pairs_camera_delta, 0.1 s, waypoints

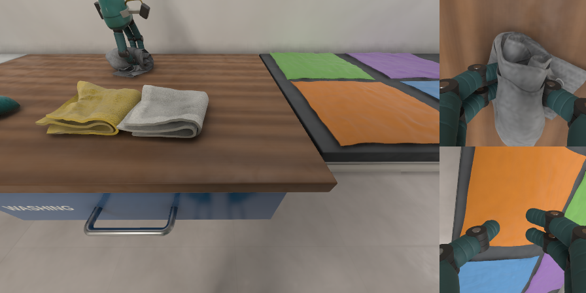R 320 -114 181, -4 35 94, -33 -89 32, 27, tips 0 -22 145, 12 22 147, -12 21 147. L -258 -271 481, -1 55 83, -1 83 -55, 21, tips 0 24 145, 12 -15 146, -12 -15 147. Base. Head 0 45. Camera 978, 0 -71 -71

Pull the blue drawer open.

R: position x=+0 y=+0 z=+0 grip=-1 thumb thumb_x=+0 thumb_y=+0 thumb_z=+0 index index_x=+0 index_y=+0 index_z=+0 middle middle_x=+0 middle_y=+0 middle_z=+0 | L: position x=+0 y=-1 z=+0 rotation rx=-0.5 ry=+0.3 rz=+0.0 grip=-20 thumb thumb_x=+0 thumb_y=-7 thumb_z=-2 index index_x=+0 index_y=+5 index_z=-2 middle middle_x=+0 middle_y=+6 middle_z=-2 | base forward=+0 left=+0 turn_left=+0.0
